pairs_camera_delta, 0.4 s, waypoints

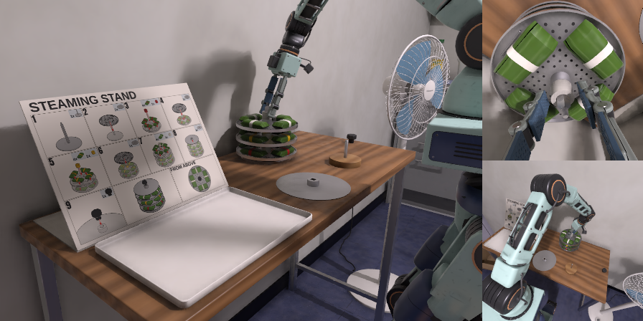R 89 -167 1216, -32 93 18, 35 29 -89, 46. Base. Camera 379, 1 -95 -31

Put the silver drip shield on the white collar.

position x=+13 y=-45 z=-23 rotation rx=+0.2 ry=-3.6 rz=-1.1
